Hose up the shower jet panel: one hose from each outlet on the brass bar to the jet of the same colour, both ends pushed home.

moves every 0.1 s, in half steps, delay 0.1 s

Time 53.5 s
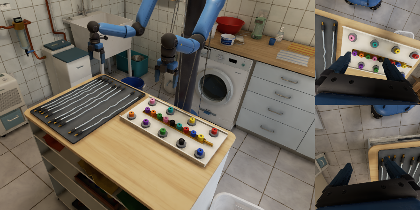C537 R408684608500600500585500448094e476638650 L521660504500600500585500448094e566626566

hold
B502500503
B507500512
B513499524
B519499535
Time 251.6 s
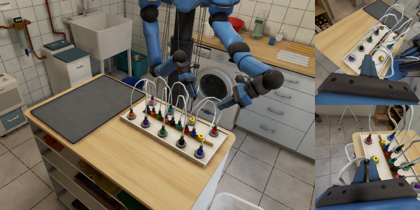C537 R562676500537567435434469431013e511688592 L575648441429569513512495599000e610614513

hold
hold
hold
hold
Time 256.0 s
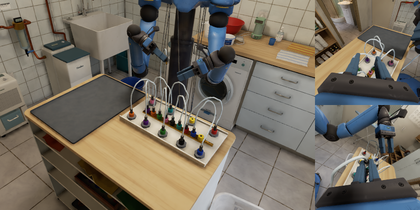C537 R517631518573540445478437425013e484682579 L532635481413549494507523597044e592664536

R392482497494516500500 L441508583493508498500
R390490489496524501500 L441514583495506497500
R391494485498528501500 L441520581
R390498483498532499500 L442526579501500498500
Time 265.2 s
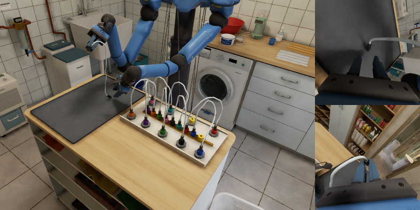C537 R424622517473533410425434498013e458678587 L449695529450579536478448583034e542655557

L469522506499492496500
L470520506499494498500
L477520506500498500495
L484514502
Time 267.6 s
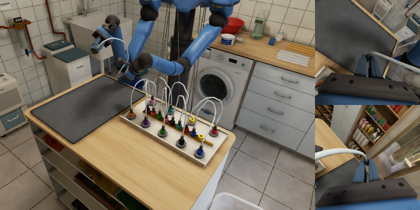C537 R432622511474535410431428493013e462678583 L461669522439573530526482595013e548659555

R531498477502496508500 L583430478475518525500
R531496477502496508500 L581426477490502523500
R533498477502496508500 L578426474504488524500
R539502475504496507500 L578428467510482524500
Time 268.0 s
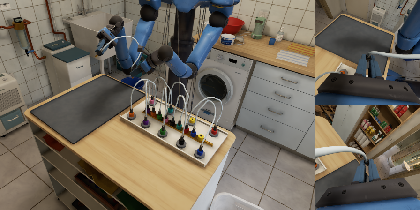C537 R439622506474535410435425489013e466677579 L479653517428564525534501594013e559665552

R547506475506494509500 L581432462513480526500
R557510479509492512500 L584438456509482527500
R564514483510490514500 L585446451502488524500
R571516486512488513500 L585454447497490521500
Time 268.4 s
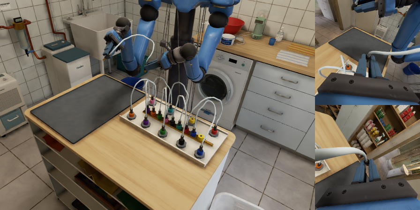C537 R450624500476538411442420481013e473677575 L498639508414548518521500598013e571669547

R577514484511488512500 L586464441497488519500
R583510485508488506500 L586474434495488514500
R589506485505488503500 L585480430496488509500
R593502484504488499500 L584486427497486505500
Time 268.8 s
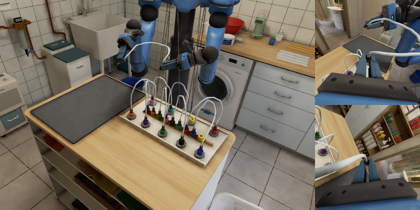C537 R465626497480543412450418472013e482678572 L515632497408538510513505599013e584669543

R598500487503488495500 L584492425497486503500
R604504494503488495500 L582498425496486501500
R610510501503488497500 L580502426496488499500
R612516508504486499500 L578504428496488499500
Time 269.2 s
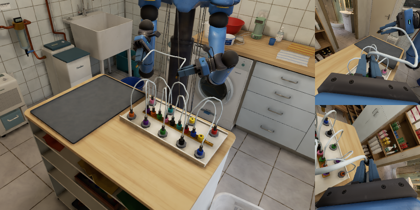C537 R490627495490545411451420464013e494677570 L536630478406535498501508600013e594665537

R611520515506486498500 L576508433496488499500
R609524523506486498500 L572512436496490499500
R607526530506486500500 L571512438495490497500
R602528536507486502500 L572516442495490497500
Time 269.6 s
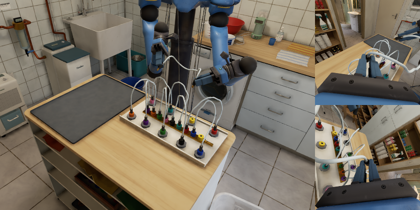C537 R515632499500549413455422456013e507679574 L553632462407535490494511599013e603660533

R601530540507486502500 L573518446495492497500
R601536538506484498500 L580528448495494495500
R598540528508486492500 L585536451497494495500
R593550509513490478500 L587550461502496493500
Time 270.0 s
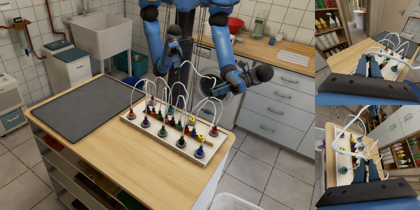C537 R535639506508553415460424449013e517682582 L567637452408537484489515598013e612655529

R581556485516494465500 L584562472508498490500
R555564457522502449500 L569568488512502491500
R529566437529510435500 L554572502514506490500
R507566432534516431500 L541572508514508490500
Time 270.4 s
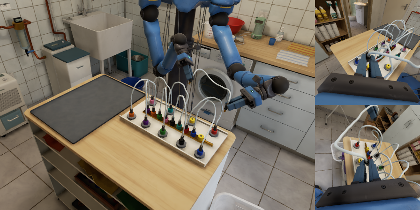C537 R553651503525558423444443439013e517684586 L586650445411543486489511599013e620650528

R494568437537520437500 L531578508513508488500
R492578453536520454500 L514592505511510485500
R493586467532518473500 L496600501508512483500
R495578483525512492500 L467586500504512484500
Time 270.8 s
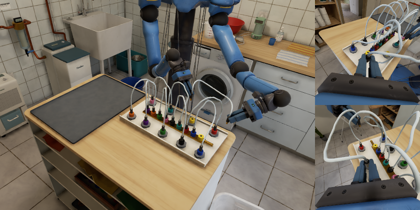C537 R554670489542564436419494441013e509684584 L592672447415553498498501600013e622646526

R498564494515506502500 L445564502500510485500
R499544498507502504500 L439540503499506490500
R499528498503502503500 L446520506
R500516500 L462506504
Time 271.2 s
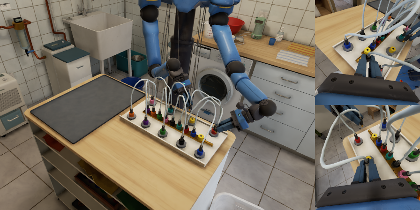C537 R554683487540570441417500444013e509685585 L581684447420560504504500600013e616645524

R500508500 L478500504500500500500
R500502500 L490500503
hold
hold
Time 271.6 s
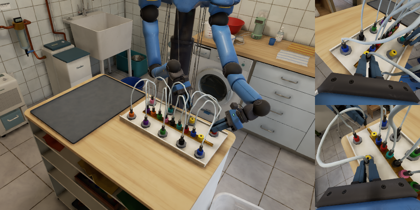C537 R554685487539571441417500445013e509685586 L577685448420560504504500600013e612648525

hold
hold
R513508480498500501500 L468506502501500504500
R527516462496500499500 L436514502500500506500
R523518467 L447520501
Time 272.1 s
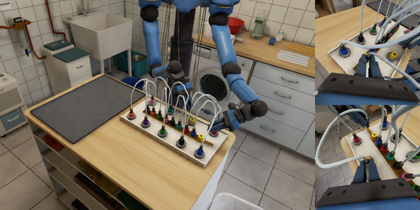C537 R555685485539570440417499445013e509685585 L574685448419559504504500600013e611648525

R511520481 L473520501501500502500
R504516493 L492516502
R502514499 L499514502
R501516502 L501516502
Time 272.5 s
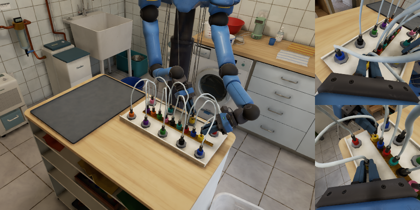C537 R559690480539569440417499445013e510684583 L566690448418557504505500600013e608649525

R501518502 L500518500
R498518501 L500518500
R500520500 L500520500
R499516498 L500520500
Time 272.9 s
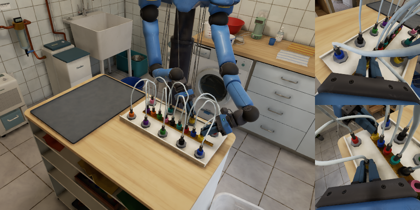C537 R559693481539568439417499445013e510685585 L566692448418557503504501600013e608648524

hold
hold
R499510498502500501510 L500514500501500498510
R499510498502500501508 L500514500501500498508
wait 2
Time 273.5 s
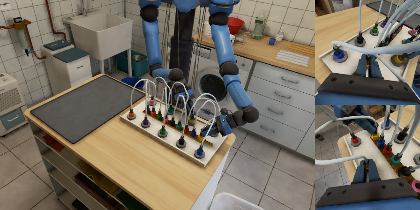C537 R559693481540568438416499445016e510685585 L566693448417556503504501600013e608648524

hold
L500498500
hold
hold
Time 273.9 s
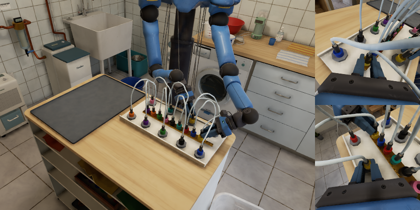C537 R559695480539569439417499445021e510685585 L566695448418557504504500600021e608648524

hold
hold
hold
R501500502
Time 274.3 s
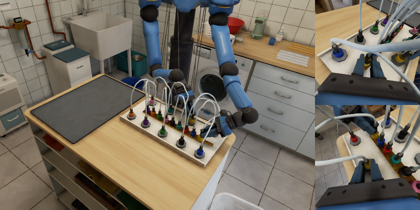C537 R559695480539569439417499445021e510685585 L566695448418557504504500600021e608648525

hold
R501490498 L496490501500500494503
R506476492502500499500 L490476501498500486500
R508466490504500501500 L486466502497500480500
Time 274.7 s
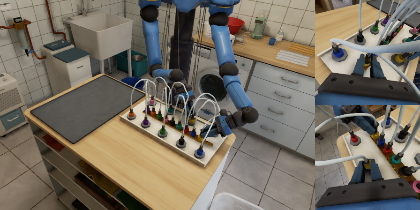C537 R559694480539569439417499445021e510685585 L566694448419559504504499600021e607649525

R508464490 L486464502498500478500
R506472490 L490472501500500484500
R503486497 L494480502500500492500
hold
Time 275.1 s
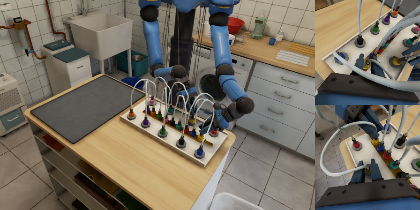C537 R560687478539570441417500445021e512681579 L563688448428569503504500600024e603651526

hold
R500498500500500500487 L500502500501500502485
hold
hold
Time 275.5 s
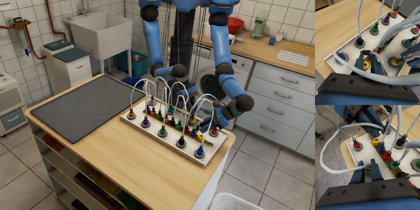C537 R561686478539571441417500445021e512681579 L563686448429571503504500600024e603651526

hold
R501500502 L501498502
hold
R500500500500498500497
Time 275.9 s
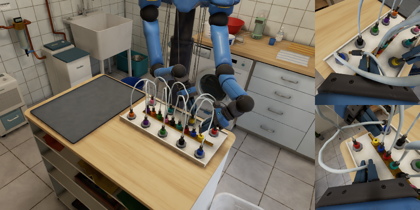C537 R561686477539571441417500445009e512681579 L563687448429570503504500600008e603651526

R500500500500498500506
hold
hold
hold
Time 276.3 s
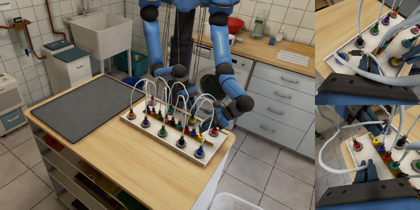C537 R561686478539571441417500444009e512681579 L563686448429570503504500600008e603651526

hold
hold
R500508500502500499500 L500508500
R500518500 L498516501
R500528500504500501500 L498522499504500499500
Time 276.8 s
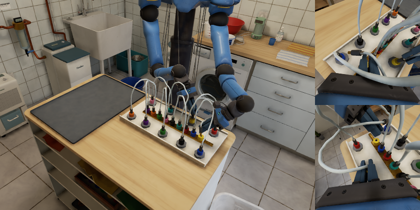C537 R561687477539571441417500444009e512681579 L563687448429570503504500600008e603651526

R500536500507500504500 L499524496
R500534500 L501516496502500499500
hold
R498526501
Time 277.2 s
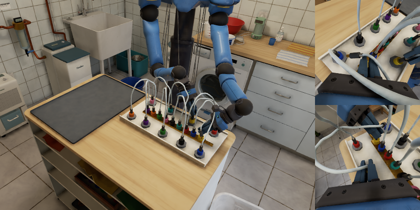C537 R561688477539571441417500444009e512681579 L563691448429571505505498600008e603649525

hold
hold
hold
L499504496
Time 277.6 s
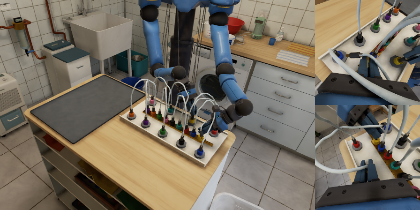C537 R561689477539571441417500444009e512681579 L563691448429571505504498600008e603649525

L498506494
hold
hold
hold
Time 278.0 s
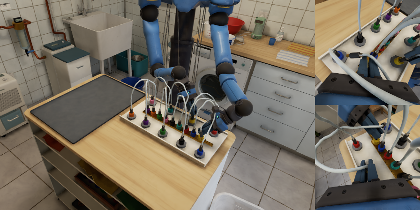C537 R561689477539571441417500444009e512681579 L563692448429571505505498600008e603649525

hold
R497534505507500502500
R496540507509500504500
R496544507
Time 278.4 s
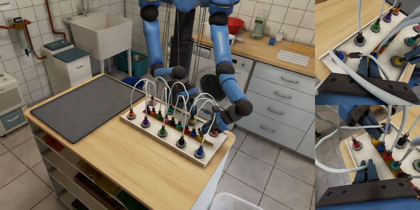C537 R561689477540570441417500444009e512681579 L563692448429571505505498600008e603649525

L499502496
R496534507509500504500
R497522505507500502500
R499512504505500503500
R499504502502500501500
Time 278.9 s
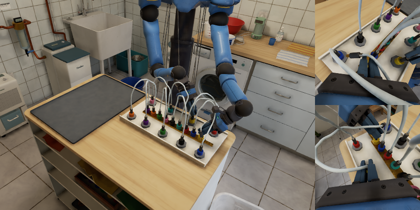C537 R561688477539570441417500444009e512682579 L563692448429571505504498600008e603649525

R499502502
hold
R500504500
hold
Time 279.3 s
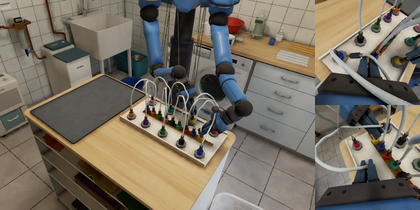C537 R560688478539571441417500445009e512682579 L563692447429571505505498600008e603649525

R501504502501500502512
hold
hold
hold
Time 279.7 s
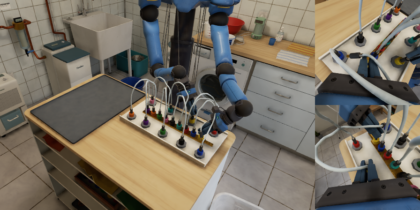C537 R561688478539571441417499445015e512681579 L563692447429571505505498600008e603649525

hold
hold
hold
hold
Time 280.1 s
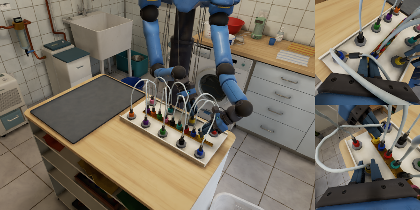C537 R561689478539571442417500444021e512681579 L563692447429571505505498600008e603649525

hold
R494496508499500498500
R487490520498498499500
R480478536499494502500
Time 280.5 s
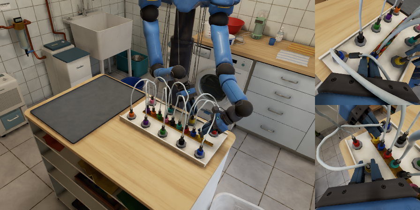C537 R560688478539571441417500444021e512682580 L563692447429571505505498600008e603649525

R480460544497488505505
R493444537497484505500
R510432522497482503513
R525426510498484501500
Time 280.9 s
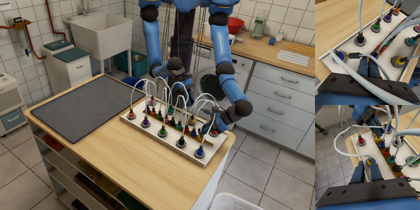C537 R557680487542571443422497438021e510683582 L563692448429571505505498600008e603649525

R536430503500488500517
R548438496501488498500
R559452489501486496500
R568476484500484494500
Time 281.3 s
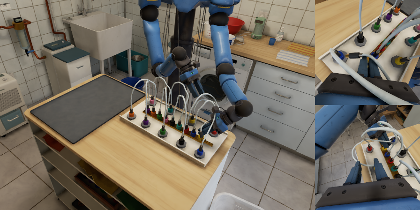C537 R566664487549570448430497429038e515677574 L563692447429571505505498600008e603649525

R571496480498484492500
R565508479498486494500
R556514484499488496500
R538514488499492496500
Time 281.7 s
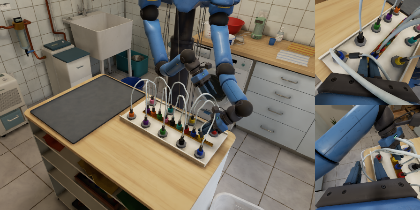C537 R581663483558568454438499421038e520672568 L563692447429571505504498600008e603649525

R523510492499496498500
R510504497
hold
hold
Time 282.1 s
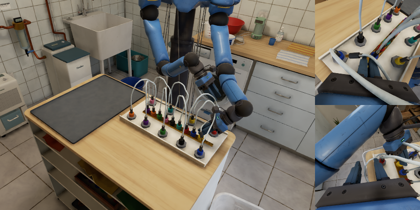C537 R586665481559567456440500420038e522670567 L563692447429571505505498600008e603649525

hold
hold
hold
R498500501
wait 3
R511516493
R522534488500502500500
